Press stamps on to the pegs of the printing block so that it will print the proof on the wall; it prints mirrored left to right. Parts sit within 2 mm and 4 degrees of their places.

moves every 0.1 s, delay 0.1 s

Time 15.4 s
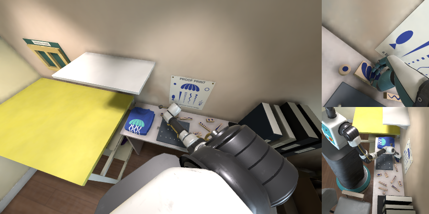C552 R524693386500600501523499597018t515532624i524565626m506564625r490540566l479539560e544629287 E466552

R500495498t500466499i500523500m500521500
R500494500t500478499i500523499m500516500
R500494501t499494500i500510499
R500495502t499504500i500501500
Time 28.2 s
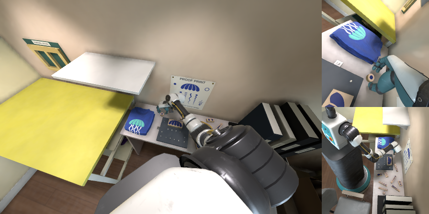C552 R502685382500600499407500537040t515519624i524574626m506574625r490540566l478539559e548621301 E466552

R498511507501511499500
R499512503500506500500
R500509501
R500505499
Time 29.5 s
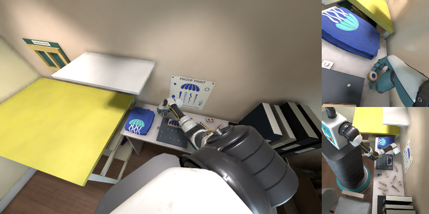C552 R502696385500600500414500550030t515524624i524568626m506569625r490540566l478539559e542622302 E466552

Rt500499500i500499500m500495500
Rm500495500
Rt500505499i499496499m500499499r500500499
Rt501513497i499492498m500497498r500500498l501500498
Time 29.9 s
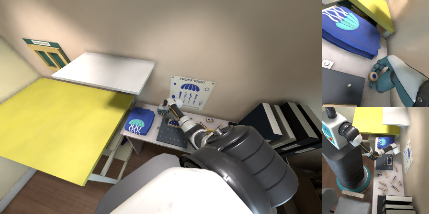C552 R502696385500600500414500550027t515523625i524566626m506564626r490540566l478539559e541622302 E466552

R499496499t501514497r500500497
R499492499t501514497m500496498r500500497l501500497
R500485499i499492498m500495498r500500497
R502478498r500500497l501500497
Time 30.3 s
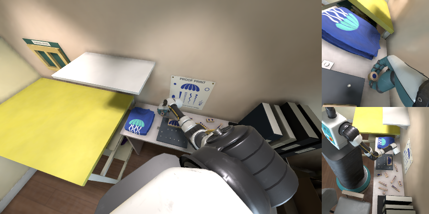C552 R502695385500600500414500550024t515526624i524564626m506564625r490540564l479539557e542622301 E466552

R507469495501503500500t502514497r500500497
R515466490501507500500r500500497l500500498
R526475481500512500500t502515496i498491497m500494498r500500497l500500498
R535489476500516500500t502517496i498490497m500493498l500501498
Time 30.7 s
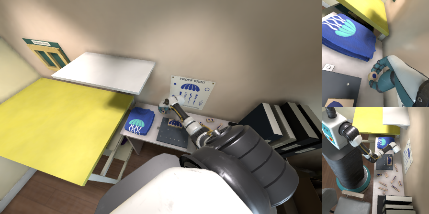C552 R505685384500600501416499554023t515526624i525564626m506564625r490540560l479539554e550623297 E466552

R540498473499518500500t502518495m500493497r500501498
R540499474500519501500i498490497l500501499
R540498474500519500500l500501499
R539499474500519500500r499501499
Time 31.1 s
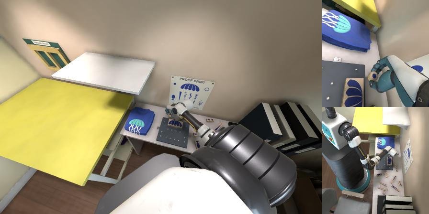C552 R520683374500600501431500572023t515526624i524564626m506564625r490540558l479540552e569621285 E466552

R540499474500519500500
R540499474500519500500
R540499474500519500500r500501499l500501499
R537500476500519500500
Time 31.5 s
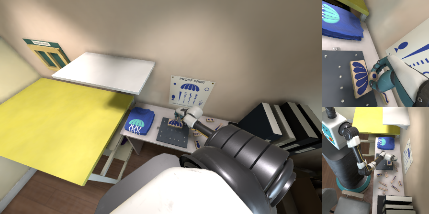C552 R536682364500600501452499588023t515526624i524564626m506564625r490541557l479541552e585612275 E466552

R530505480500516500500
R521510486499511501500r500502499
R511513493499506500500
R503512498
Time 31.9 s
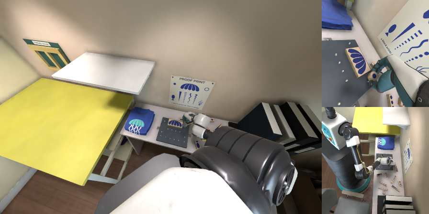C552 R549685356500600501472499596023t515526624i524564626m506564625r490542556l478542551e594605269 E466552

R499508501
hold
R499500500
hold
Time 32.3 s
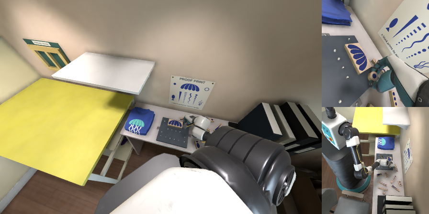C552 R550688355500600500474500597023t515526624i524564626m506564625r490543556l478542551e592607267 E466552

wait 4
R498499501
hold
hold
hold
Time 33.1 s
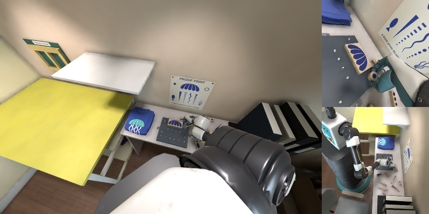C552 R550689356500600500474500597023t515526624i524564626m506564625r490543556l478542551e591608267 E466552

R500500501499500502500t504527491i498485495m499490496r500500501l500500501
R501502501498500504500t505533487i497482493m499486494
R501503501t505534486i497481493
R500503500i496480493m500485494r500500499
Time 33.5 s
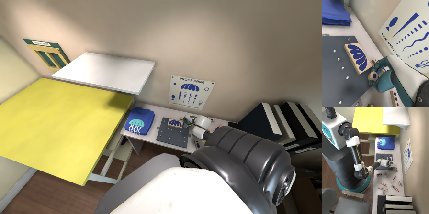C552 R550689356497600499474500597022t515527624i524564626m506564625r490543557l478542551e592607268 E466552

R499504500l500500499
R499505500
R500508499
R502511499
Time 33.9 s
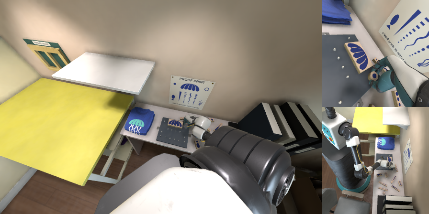C552 R550692356497600499474500597022t516527624i524564626m506564625r490543556l478542551e590609268 E466552

R503514498
R504515497
R505514497
R505514497t502534486i497482493m499486494
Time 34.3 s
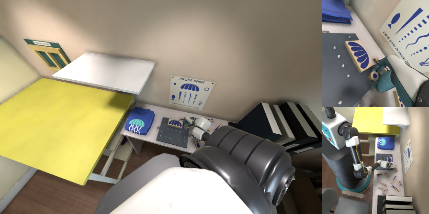C552 R551694357496600500473499596022t517527624i524563626m506563624r490543556l478542551e589611268 E466552

hold
hold
hold
R502509498t501518495i499491497m500493497
R500505499t500501500i500500501m501500500
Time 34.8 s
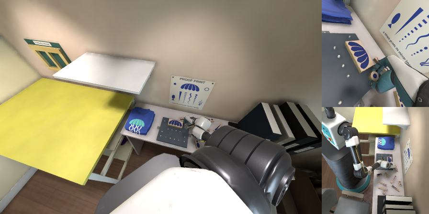C551 R551694357496600500473499596022t517526624i524563625m505562624r490543556l478542551e589611269 E466552

R499502499t500498500i500502500m500502500
R498500499t500496500i500505500m500505500
R499498499t500495500i500511500m500509501r500499502l500499501
R499495499t499495500i500511500r500497503l501497503
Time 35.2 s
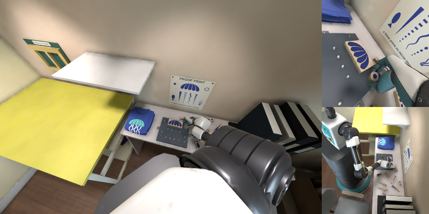C552 R550694356496600499474500597026t517523624i524564625m505565624r490543556l478542551e589610267 E466552

R499488499t498498500i500510500r500498506l501499504
R499481502500501500500t498506500i500497500m501497500r500499509l501498508
R501478518500508499500t500510499r500500506l501500506
R504481536501515498500t500505500i500497500r500500504
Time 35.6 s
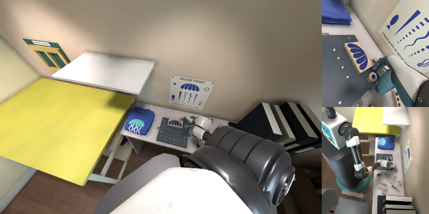C552 R550690356497600499474500597038t515520624i524575625m506571625r490540562l478540555e592607268 E466552

R505494547501520497500t500504500i500499500l500500501
R505507546501519497500t501513497i499494498m500494498r500500499l500500499
R502512528500513498500t500502500i500498500m500499500r500500501l500499500
R500509510t501508498i499494499m500495499r500500498l500500498
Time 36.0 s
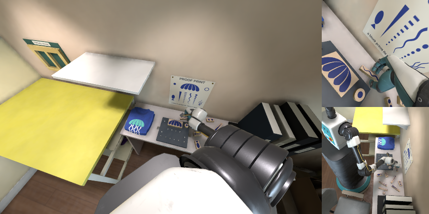C552 R553687372499600500498500600024t515529624i524569625m506567624r490540565l479539559e583614277 E466552

R500505500t499492502i500501501m500503502r500500501l500500501
R500502499m500503501
hold
hold
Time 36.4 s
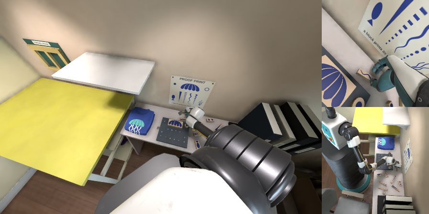C552 R553690375500600500503500600023t515529624i523567625m507566625r490540565l478539559e579617278 E466552

hold
R498507500
R498514499t500506500i500496500m500495500
R499516499
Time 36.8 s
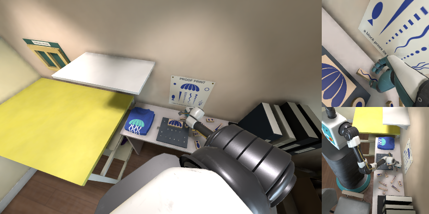C552 R553691375500600500502500600027t515526624i523567625m507568625r490540566l478539559e578617278 E466552

R499510500501500500500t500506500i500496500m500495500
R499504500t500505500i500496500m500495500
R500501500t500499500i500496500m500495500
R500500499t500502500i501500500m500499500
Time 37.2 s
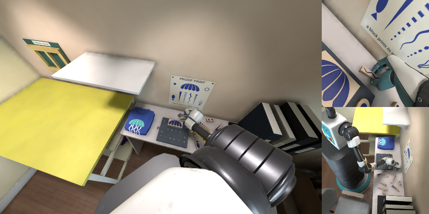C552 R553696375500600501502499600016t515532625i523563625m507562625r490540566l478539559e574620278 E466552

Rt501507498i500499499m500499499r500500499l501500499
R499499499t501513496i499498499m499498498r500500497l501500497
R499498500t501513496i499496499m499495498
R499496500t501511497i499495499r500500497
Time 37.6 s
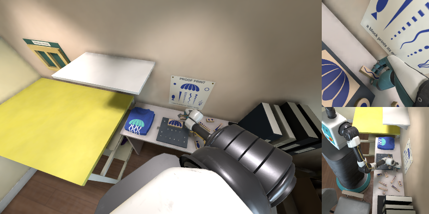C552 R553697375500600501502499600015t515533624i524563625m507562625r490540565l479539558e574620277 E466552

R499492500i499493498m500493497r500500497l501500498
R499485500l501500498
R499478499r500500497l500500498
R496470497500497500500m500495498r500500497l500500498
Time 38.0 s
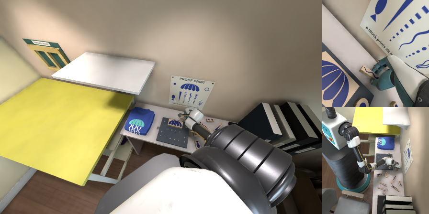C552 R553694375500600501502499600014t515533624i523562625m506561625r490540561l480539555e576619277 E466552

R493467492500493500500
R487475487500487500500i500495498r499501497l500501498
R484489483499483500500
R481498482499481500500
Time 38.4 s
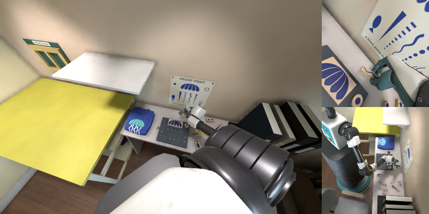C552 R551683372500600501493499600014t515533624i523562625m507561625r490540558l479539553e585612277 E466552

R481499482500481500500i499495499r500501499l500501499
R481499481500480500500
R482499481500480500500
R482499482500481500500r500501499l500501499
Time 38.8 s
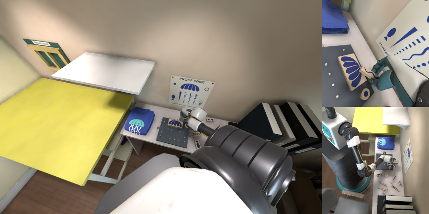C552 R543683365500600501467499594014t515533624i524562625m507562625r490541557l478541552e588610274 E466552

R481499482500481500500
R481499482499481500500
R481499482499481500500
R482498481500481500500
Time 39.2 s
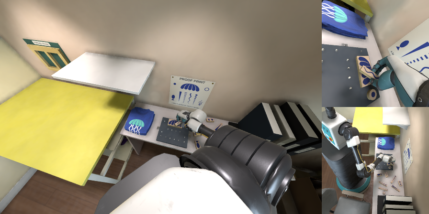C552 R536683358500600501443499582014t515533624i524562625m507562625r490542556l478542551e590609273 E466552

R482499481500481500500
R482499481500481500500
R481499482500480500500
R481498482500480500500
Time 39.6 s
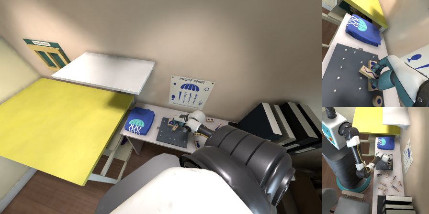C552 R529683350500600501423499564014t515533624i524562625m507562625r490542556l478542551e590609272 E466552

R481498482499481500500
R481499482499481500500
R483500483500481500500
R485504486500485500500
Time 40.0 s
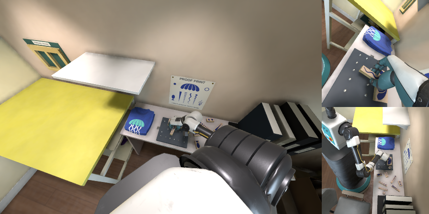C552 R522683343500600501409500541014t515533624i524562625m507562625r490542556l478542551e588610272 E466552

R490509490500489500500
R494513495
R498512498
R499508499499500499500
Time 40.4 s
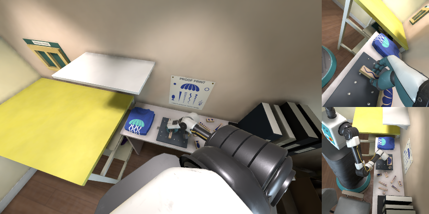C552 R518686339500600501403499526014t515533624i524562625m507562625r490542556l478542551e584614270 E466552

hold
R499500501
hold
R499499500
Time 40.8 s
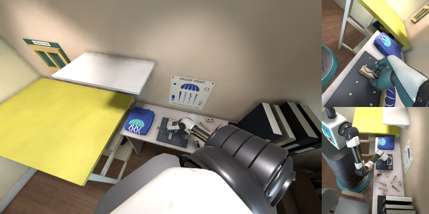C552 R518689338500600500403500526014t515533624i524562625m507562625r490542556l478542551e582616270 E466552

hold
hold
R500500498499499502500
R500501498499497503500
R500503498
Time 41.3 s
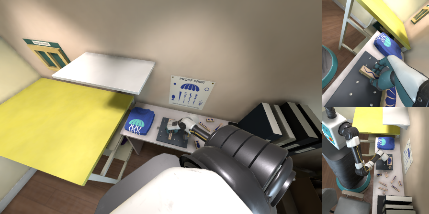C552 R518689338499600500403499525014t515533624i524562625m507561625r490542556l478542551e582616270 E466552

R499504500
R499505499
R499505500
R500506499
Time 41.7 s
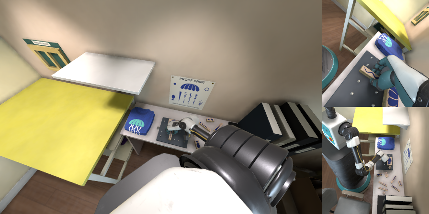C552 R518691338497600499403498523014t515533624i524562625m507562625r490542556l478542551e582616270 E466552

R500506499
R500505500
hold
hold
